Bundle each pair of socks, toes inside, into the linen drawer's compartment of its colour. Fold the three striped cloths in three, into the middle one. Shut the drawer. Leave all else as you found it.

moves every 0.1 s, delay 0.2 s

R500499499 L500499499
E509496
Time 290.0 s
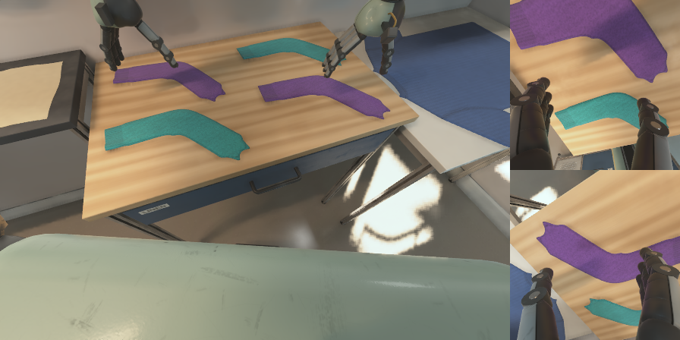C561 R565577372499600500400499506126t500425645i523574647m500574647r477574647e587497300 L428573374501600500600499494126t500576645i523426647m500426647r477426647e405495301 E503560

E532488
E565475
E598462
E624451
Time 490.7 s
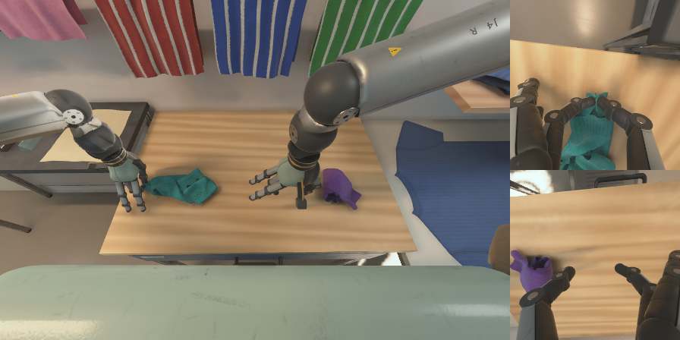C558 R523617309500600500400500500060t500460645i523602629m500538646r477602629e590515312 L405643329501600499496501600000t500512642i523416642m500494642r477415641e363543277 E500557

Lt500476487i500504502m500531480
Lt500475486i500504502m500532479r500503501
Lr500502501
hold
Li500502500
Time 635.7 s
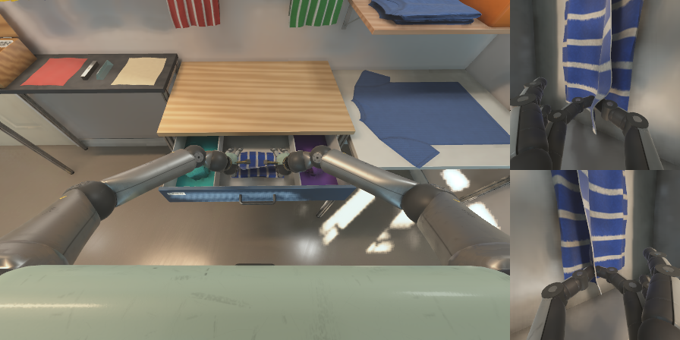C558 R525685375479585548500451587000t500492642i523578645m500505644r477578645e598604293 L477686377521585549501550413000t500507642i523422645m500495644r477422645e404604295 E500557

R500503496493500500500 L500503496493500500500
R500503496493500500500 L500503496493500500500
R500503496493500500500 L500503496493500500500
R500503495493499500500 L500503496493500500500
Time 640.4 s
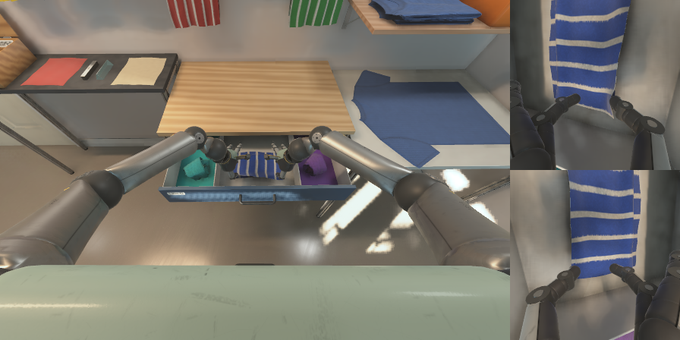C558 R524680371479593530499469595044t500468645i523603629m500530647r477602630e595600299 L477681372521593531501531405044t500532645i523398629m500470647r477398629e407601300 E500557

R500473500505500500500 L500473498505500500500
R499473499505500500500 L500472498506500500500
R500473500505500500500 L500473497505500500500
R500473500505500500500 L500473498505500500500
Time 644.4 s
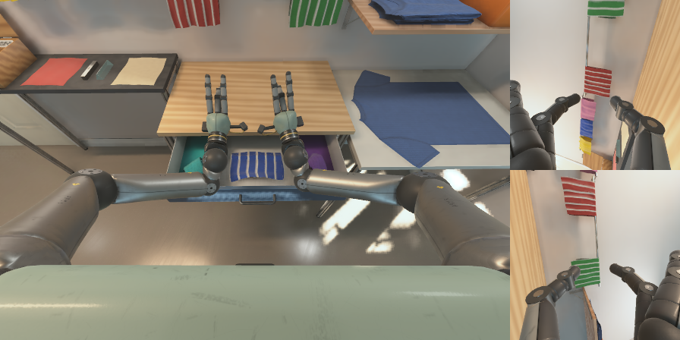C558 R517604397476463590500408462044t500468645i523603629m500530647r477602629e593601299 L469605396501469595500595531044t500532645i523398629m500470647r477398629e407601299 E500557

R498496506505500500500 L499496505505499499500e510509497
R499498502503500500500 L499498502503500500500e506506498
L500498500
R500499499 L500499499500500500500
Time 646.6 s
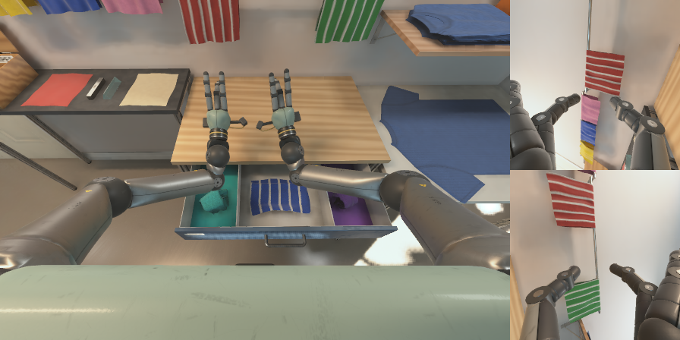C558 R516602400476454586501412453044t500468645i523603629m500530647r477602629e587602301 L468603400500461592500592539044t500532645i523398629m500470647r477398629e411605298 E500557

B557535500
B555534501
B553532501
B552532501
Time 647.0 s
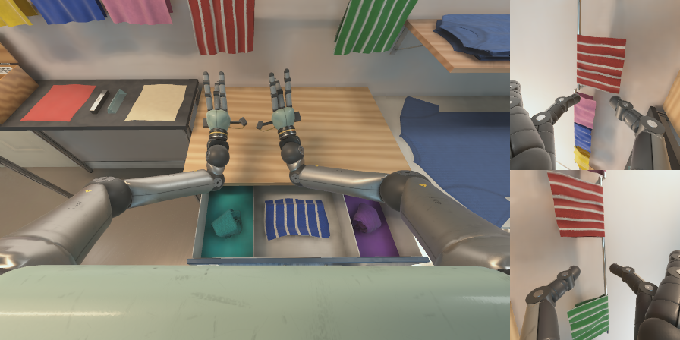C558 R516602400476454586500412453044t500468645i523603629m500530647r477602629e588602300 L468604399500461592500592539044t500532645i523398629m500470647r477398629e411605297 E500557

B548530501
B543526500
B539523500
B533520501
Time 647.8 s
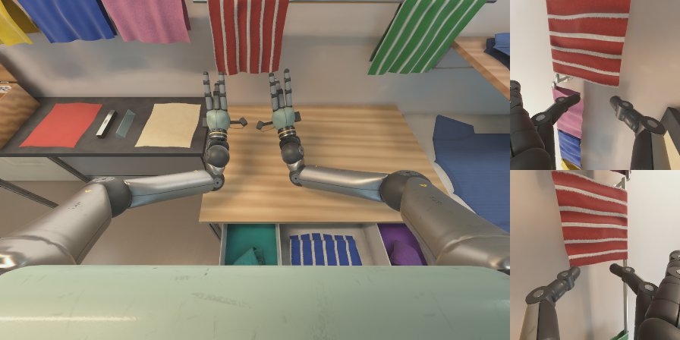C558 R516602399476454586500412453044t500468645i523603629m500530647r477602629e588602300 L468604399500461592500592539044t500532645i523398629m500470647r477398629e411605297 E500557

hold
hold
hold
hold
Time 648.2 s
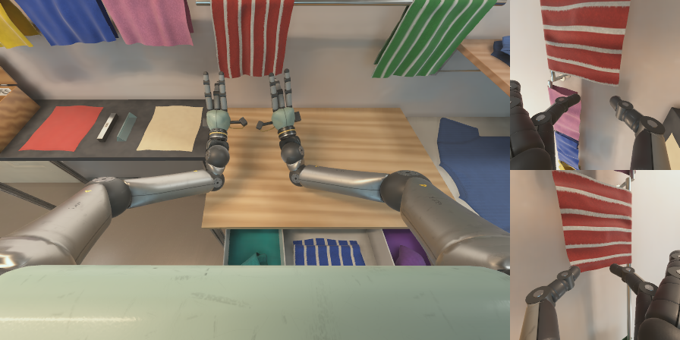C558 R516602400476454585500412453044t500468645i523603629m500530647r477602629e588602301 L468603399500461592500592539044t500532645i523398629m500470647r477398629e411605298 E500557

hold
hold
hold
hold
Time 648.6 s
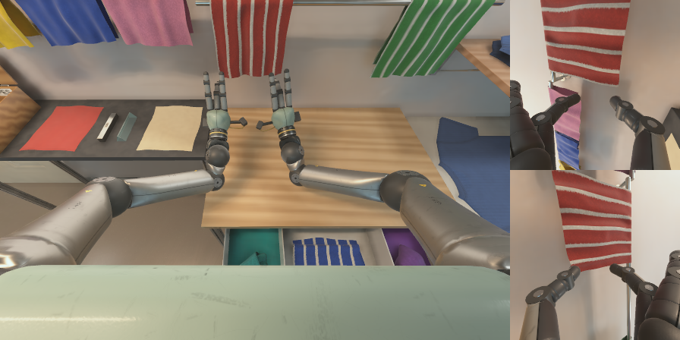C558 R516602400476454586501412453044t500468645i523603629m500530647r477602629e587602301 L468604400500461592500592539044t500532645i523398629m500470647r477398629e411605298 E500557

R501500502 L501500502
R501501506 L501501506e505504499
R501503512 L502502511501501500500e508507497
R502503516 L502503514e511509496
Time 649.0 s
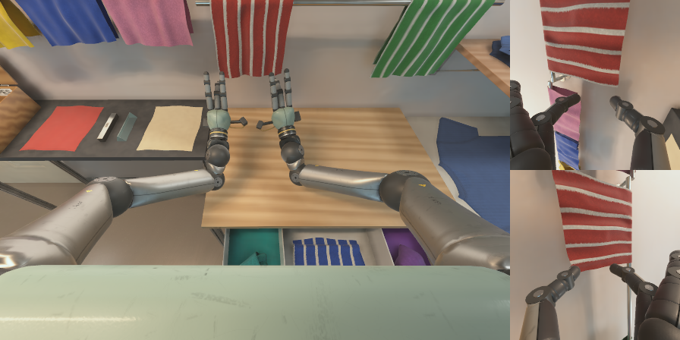C558 R516602401476454586501412453044t500468645i523603629m500530647r477602629e587602301 L468604401500461592500592539044t500532645i523398629m500470647r477398629e412606298 E500557

R502503518 L502502516501502501500e513508498
R501503518 L502503516501502501500e513504502
R501502517500501500500 L502501516502501500500
R501501518 L502500516502501500500
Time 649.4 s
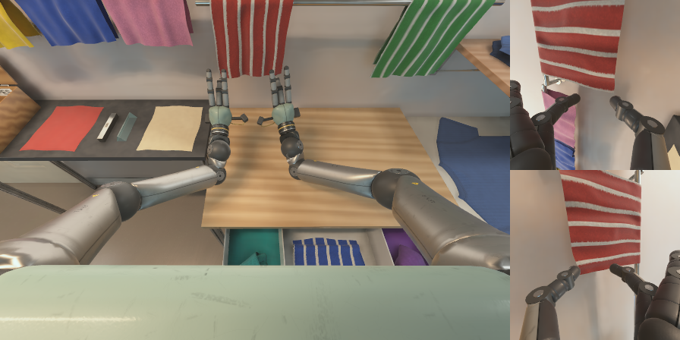C558 R517604409475454585501412453044t500468645i523603629m500530647r477602629e581603303 L469606408502459591500591541044t500532645i523398629m500470647r477398629e417609297 E500557

R502500518 L502500516
R502499518 L501500516500501501500
R500499518 L501499517
R500498517 L500498516
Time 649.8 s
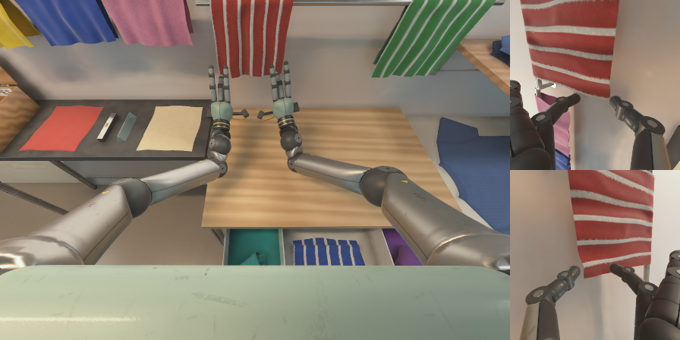C558 R517605418476454586500412453044t500468645i523603629m500530647r477602629e575603305 L470606416503458591500591542044t500532645i523398629m500470647r477398629e423608300 E500557

R501498518 L501498516
R501498517 L500498516
R500499512 L501498512
R500499508 L500499507
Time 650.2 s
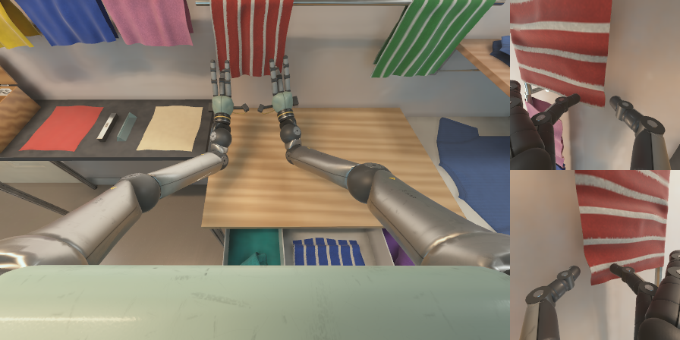C558 R518605426476454586500412453044t500468645i523603629m500530647r477602629e566602307 L470606424504458591500591542044t500532645i523398629m500470647r477398629e429607302 E500557

L500499502
R500498499
hold
L500498499
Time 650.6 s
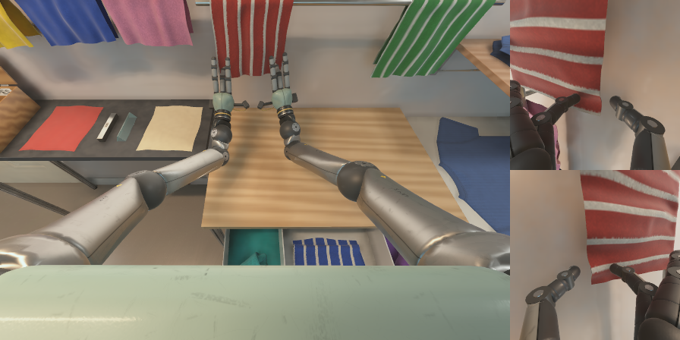C558 R518605429476454586500412453044t500468645i523603629m500530647r477602629e562602307 L470606426504458591500591542044t500532645i523398629m500470647r477398629e431606303 E500557

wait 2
R500497498 L500498498
L500497497
R501497498
hold
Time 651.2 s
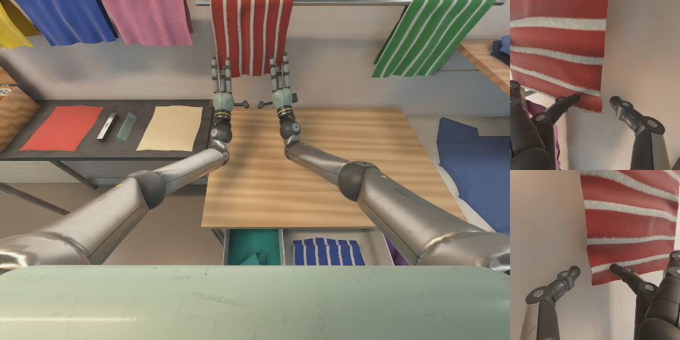C558 R518605429476454586500412453044t500468645i523603629m500530647r477602629e563602307 L470606426504458591500591542044t500532645i523398629m500470647r477398629e431606303 E500557

hold
hold
R500496497 L500497498
R500494497t500501500m500499500 L500495498t500499500m500501500
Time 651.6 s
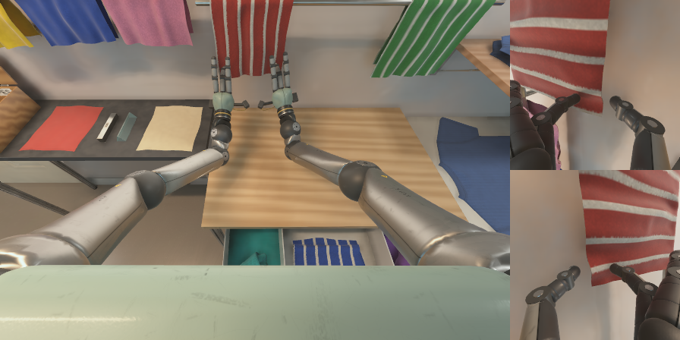C558 R518605429476454586500412453044t500468645i523603629m500530647r477602629e563602307 L470605426504458591500591542044t500532645i523398629m500470647r477398629e431606303 E500557

R500493497 L499494498
R500493497 L499494498t500498500m500502500
R500493497t500501500m500499500 L500494498t500496499i500501501m500505499r500501501
R500493497t500502500m500498500 L500494498t500499500i500499500m500501500r500499500
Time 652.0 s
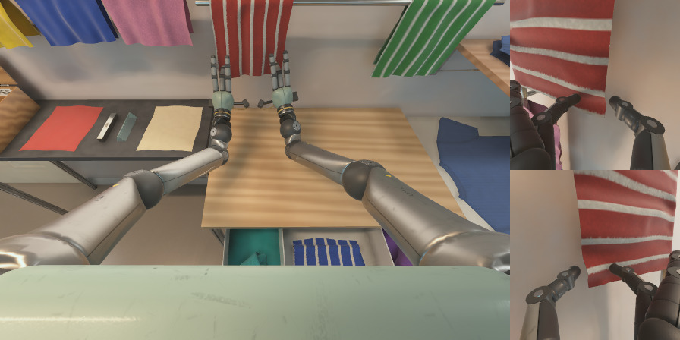C558 R518603428476454586500412453043t500469645i523603629m500530647r477602629e566601308 L470604425504458591500591542043t500531645i523398629m500471647r477398629e429606303 E500557

R500494497t500504499i500499501m500495499 L500494498t500497499i500500501m500504499r500500501
R500494497t500502500i500501500m500498500 L500494497t500500501m500499500e500497504
L500496498r500501500
Rm500501500 Li500500499
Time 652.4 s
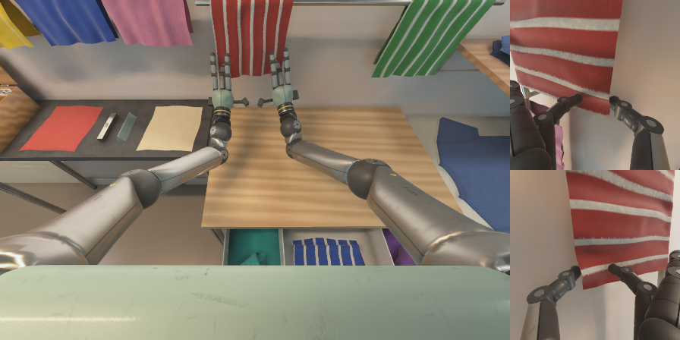C558 R518600428476454586500412453038t500471645i523603629m500526646r477602629e569600308 L470602425504458591500591542037t500529645i523397629m500474646r477397629e427605304 E500557

Lr500497498
Rt500502500m500498500 Lt500497500i500498498m500501501r500497497
Rt500504499i500500499m500494499 Lt500495499m500505500
Rt500502500m500499500 L500499498t500487496i500499499m500517495r500503502
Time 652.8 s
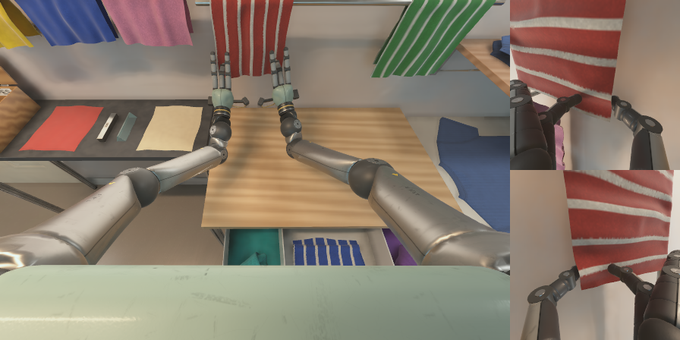C558 R518600427476454586500412453038t500471645i523602630m500527647r477602629e569600308 L470602425504458591500591542039t500529645i523401632m500472646r477399630e427605304 E500557

Ri500502498m500499500 Lt500481494i500503502m500527490r500506505
Rt500502500i500503497m500499500 Lt500483495i500506505m500522492r500506505
Rt500504499i500503497m500494499 L500498498t500490498i500506504m500510498r500506505
Rt500511497i500499500m500484495r500497502 Lt500497501i500504503m500499503r500506505
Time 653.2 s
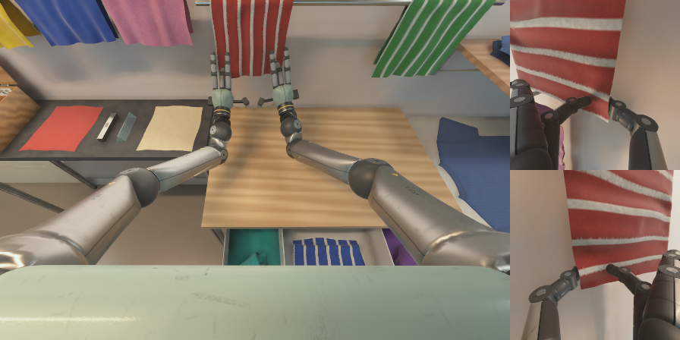C558 R518600427476454586500412453033t500473645i523600632m500524646r477602629e569600308 L470602425504458591500591542001t500514641i523406636m500495639r477403633e427605304 E500557

R500498498t500502500i500503497m500499500r500500499 Lt500499501i500503502m500496503r500507505
Rt500508498i500503498m500492498r500499500 L500499498t500500501i500504502m500496503
R501498498t500513496i500501499m500485495r500495504 Lt500502501i500500499m500495502r500501500
Ri500496503m500482493r500495504 Lt500507502i500492494m500491503r500492494
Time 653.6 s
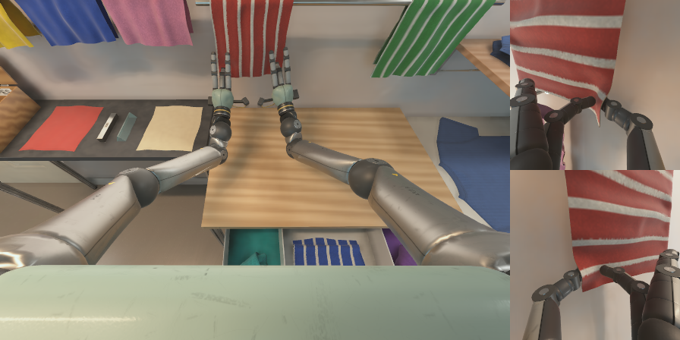C558 R518600427476454586500412453019t500479644i523598633m500516645r477601630e569600308 L470602425504458591500591542002t500512642i523411640m500492643r477410639e427605304 E500557

Rt500508498i500494505m500490497r500494505 Lt500509502i500487491m500489503r500488491
Rt500502500i500494505m500500501r500493505 Lt500508502i500488491r500489492
Rt500500501i500493505m500502502r500493504
R500499498t500500501i500495503m500503502r500495504 Lt500501500m500499500
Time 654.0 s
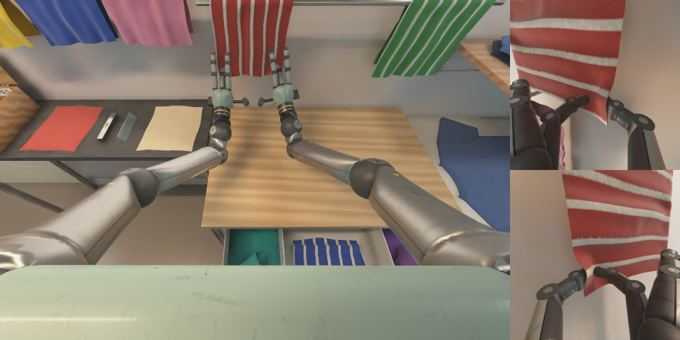C558 R518600427476454586500412453000t500488642i523594636m500506642r477594635e569600308 L470602425504458591500591542019t500519644i523401632m500482646r477400631e427605304 E500557

Rt500498501i500501499m500505502r500501500 L500498498t500496499i500500499m500506498
Rt500495502i500508494m500508503r500507495 Lt500499500i500499499m500501500
R500498498t500493502i500511492m500509503r500511491 L500499498t500497500i500500499m500505499
Ri500510492m500507502r500510492 Lt500492498i500504504m500512496r500502502
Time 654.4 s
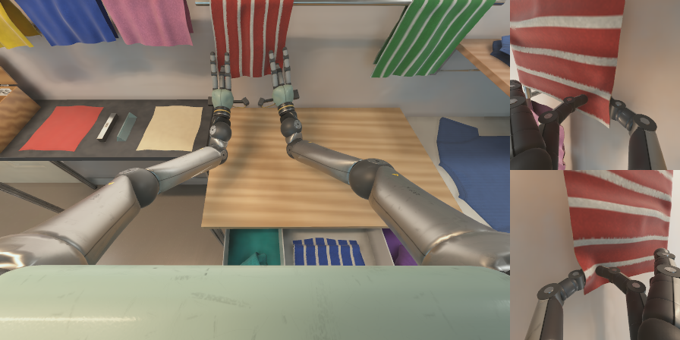C558 R518600427476454586500412453006t500486643i523592638m500510644r477593637e569600308 L470601425504458591500591542018t500519644i523399630m500484645r477398630e426605304 E500557

Rr500506495 Lt500487495i500506505m500519492r500506505
Rt500501501i500503497m500500501r500503498 Lt500487495i500506505m500518492r500508506
Rt500505499i500501499m500492498r500500501 Lt500490496i500506505m500512495r500508506
Rt500512496i500498501m500481493r500495504 Lt500495499i500506505m500505499r500506505
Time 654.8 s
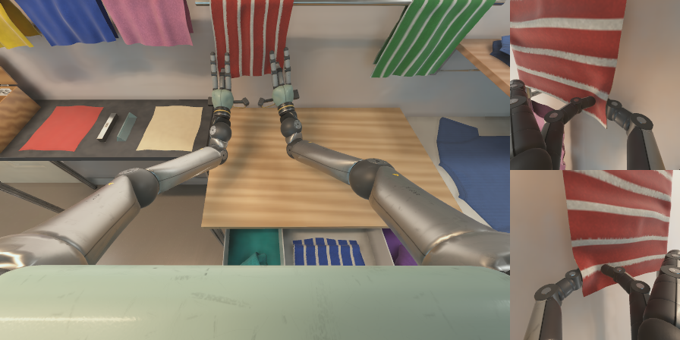C558 R518600427476454586500412453018t500481645i523601631m500517646r477602629e569600308 L470602425504458591500591542000t500512642i523403634m500495641r477403634e427605304 E500557

R500499498t500518492i500496503m500474487r500494505 Lt500497500i500507505m500502501r500507504
Ri500494505m500480490r500494505 L500498498t500496499i500505503m500503500r500507504
Rt500511496i500495504m500487494r500494505e496496503 Lt500492497m500509496
R500498497t500509497i500497502m500489496r500494505 L499499498t500493498i500504502m500507498r500507504
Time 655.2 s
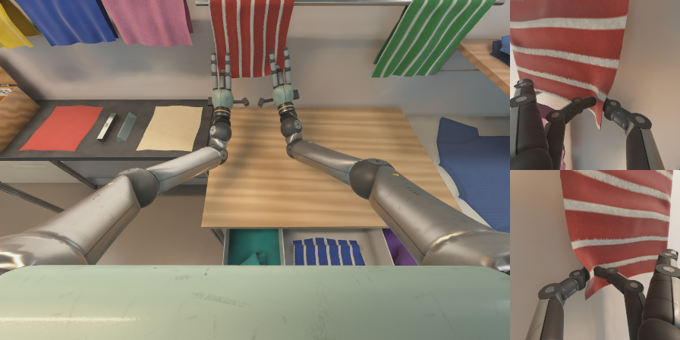C558 R518600427476454586500412453000t500489642i523593637m500505642r477597634e569600308 L470602424504458591500591542000t500511643i523410639m500495643r477412640e426605304 E500557

Rt500507498i500497502m500491497r500493505 Lt500495499i500507504m500504499r500507504
Rt500506498m500493498r500494504 L500499498t500497499i500507504m500502500
Rt500504499i500497502m500496499 Lt500498500m500500501r500502501
Rt500509497i500498501m500490496r500497502 Lt500494498i500502500m500505498r500499499
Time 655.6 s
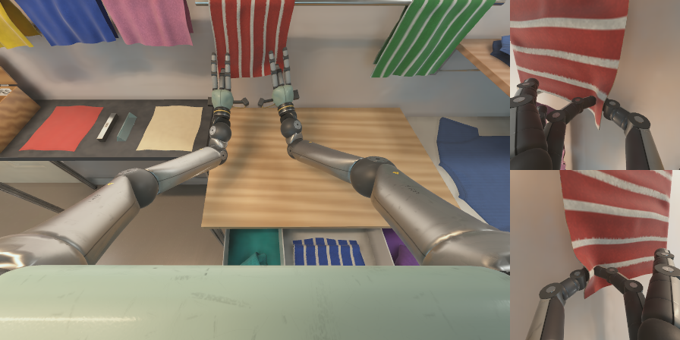C558 R518600427476454586500412453000t500489643i523590639m500505643r477590639e570599309 L470602424504458591500591542000t500511644i523416642m500494644r477419644e426605304 E500557

Rt500511496m500487494r500497502 Lt500490496i500501500m500512495r500499499
Rt500518491m500477486r500498501 L500499498t500483491i500499499m500522487r500498499
Rt500526484i500498501m500466475r500499500 Lt500474485i500499500m500534476
Rt500527484i500497502m500465474 Lt500473484i500502501m500535475r500501500
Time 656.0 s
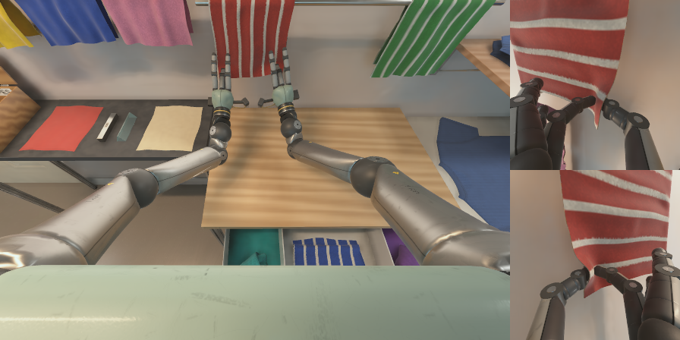C558 R518600427476454586500412453000t500490644i523587641m500505644r477586642e570599309 L470602424504458591500591542000t500510644i523418643m500495644r477419644e426605303 E500557

Ri500496502r500498501 Li500503502m500535475r500503501
Rr500495502 Li500504502r500503501
Lr500502501
Ri500497501r500496502
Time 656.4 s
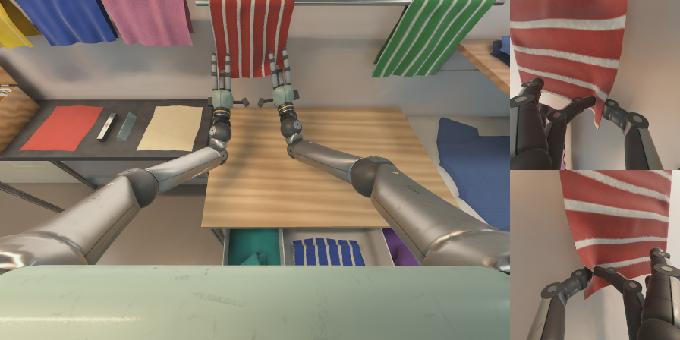C558 R518600427476454586500412453000t500491643i523583643m500504643r477584642e570599309 L470602424504458591500591542000t500509644i523420644m500495643r477420644e426605304 E500557

Ri500497501r500496502 L500498498
Ri500497501 Li500501500r500501501
Ri500497501
hold
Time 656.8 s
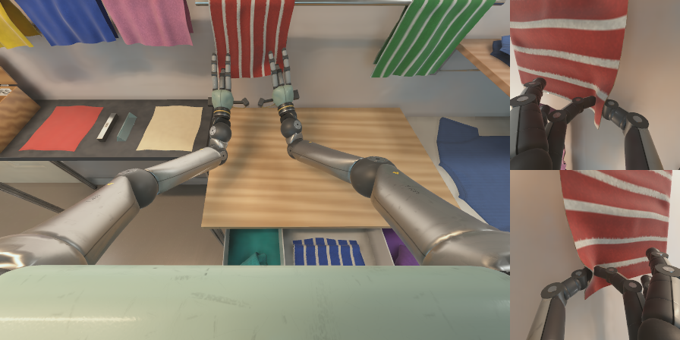C558 R518600427476454586500412453000t500491643i523579644m500504643r477578645e570599309 L470602424504458591500591542000t500509644i523422645m500495643r477422645e426605303 E500557

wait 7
R501496495499500500500 L500496496500501500500
R501493491497500500500 L501493493498501500500
R503488485495501500500 L502488487496502501500
R503485481493501500500 L502483483494502501500
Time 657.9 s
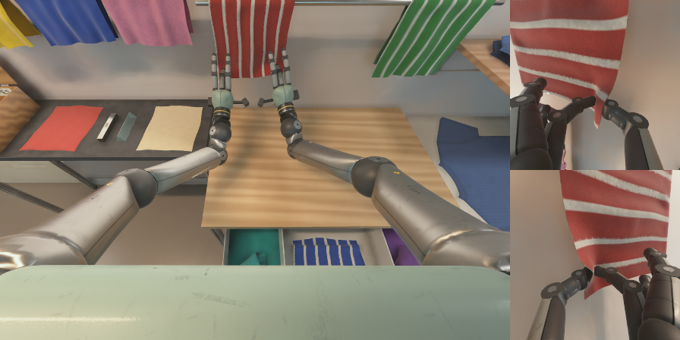C558 R518600426476455586500411454000t500491643i523578645m500504643r477578645e574598308 L470601423504458591500591542000t500509644i523422645m500495643r477422645e423604303 E500557

R503483479492500500500 L502480481493503501500
R504481479491500500500 L503479481492503501500t500474484
R504479480491501500500 L503478482492503501500e472485498
R504479481491501500500 L504478483492503501500e475483499
